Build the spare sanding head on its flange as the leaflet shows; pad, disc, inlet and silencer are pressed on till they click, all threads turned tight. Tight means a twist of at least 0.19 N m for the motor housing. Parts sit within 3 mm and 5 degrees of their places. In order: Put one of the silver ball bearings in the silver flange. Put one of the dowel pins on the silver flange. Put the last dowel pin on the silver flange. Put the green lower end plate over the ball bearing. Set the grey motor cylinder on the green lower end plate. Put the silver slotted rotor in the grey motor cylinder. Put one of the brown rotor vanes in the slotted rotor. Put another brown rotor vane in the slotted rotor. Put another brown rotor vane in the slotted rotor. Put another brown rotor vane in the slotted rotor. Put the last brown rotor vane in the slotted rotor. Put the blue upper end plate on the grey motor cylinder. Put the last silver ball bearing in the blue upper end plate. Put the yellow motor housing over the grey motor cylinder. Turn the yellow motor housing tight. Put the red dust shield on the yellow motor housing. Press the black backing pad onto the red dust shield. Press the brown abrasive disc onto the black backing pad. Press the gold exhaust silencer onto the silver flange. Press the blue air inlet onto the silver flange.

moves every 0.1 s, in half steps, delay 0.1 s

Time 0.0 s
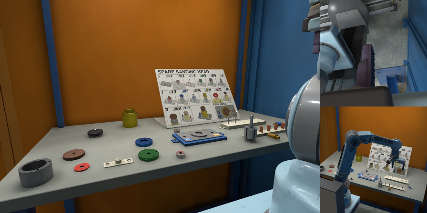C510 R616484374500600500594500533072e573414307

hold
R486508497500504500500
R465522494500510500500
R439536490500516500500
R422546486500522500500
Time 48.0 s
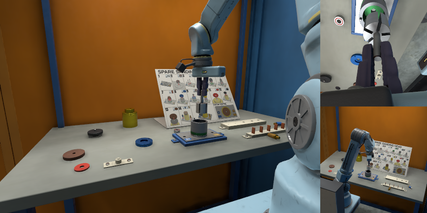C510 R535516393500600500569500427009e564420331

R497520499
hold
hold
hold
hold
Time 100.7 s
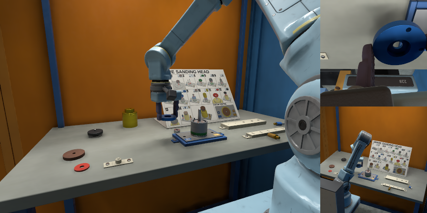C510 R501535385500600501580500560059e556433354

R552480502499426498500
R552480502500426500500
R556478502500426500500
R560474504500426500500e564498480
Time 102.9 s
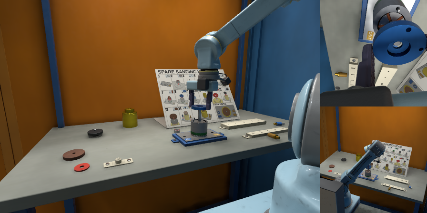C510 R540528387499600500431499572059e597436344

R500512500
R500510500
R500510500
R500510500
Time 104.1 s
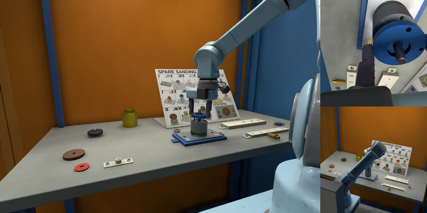C510 R540536387499600500431499572059e597439348

R500510500
R500510500
R500510500
R500510500
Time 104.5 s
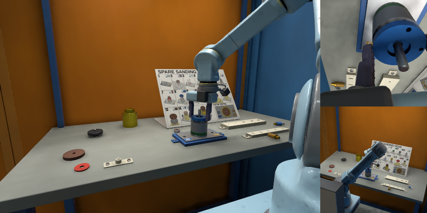C510 R540538387499600500431499572059e597441350

R500508500500500500510
hold
hold
R500500500
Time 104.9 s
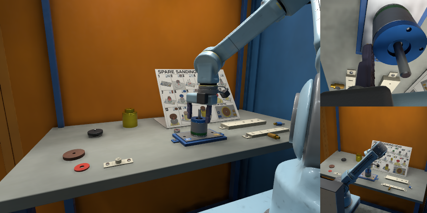C510 R540539387499600500431500572069e597441351

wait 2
R502500499
R501496497
R501476497e506492487
R497456499
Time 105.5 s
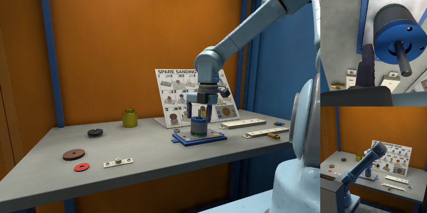C510 R540538387499600500431499572069e597441350

R486452504
R468466506500498500469
R447496506
R428526503499496498500
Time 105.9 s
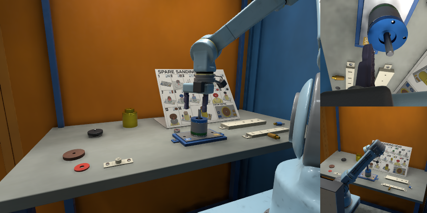C510 R535530388499600500430499572060e595438347

R415534498e443524559
R414528492502496499500e440522551
R425522498503494501500
R445522519500494500500
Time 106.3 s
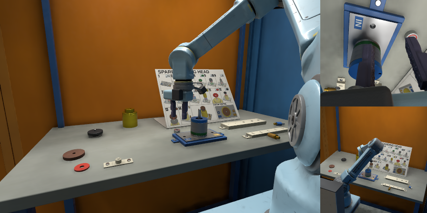C510 R517536387500600500428500569038e583442358

R484524546500496500500
R521524570500496500500
R540524577500496500500
R542528573502496499500
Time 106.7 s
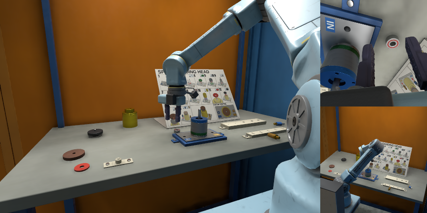C510 R516542398500600499426500567038e578448366

R532530553
R520530530501498502500e515530519
R508518512
R502506503
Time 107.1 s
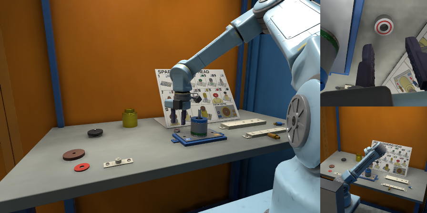C510 R522548408500600500424500566038e582455371

hold
hold
R493512493
R484524486501500497500
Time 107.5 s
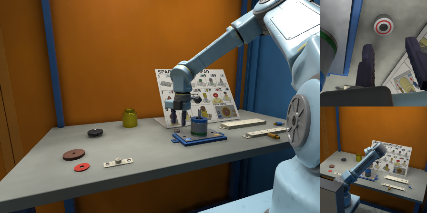C510 R522548408500600500425499566038e582456371

R485530488
R491524494
R498514497
R497504499
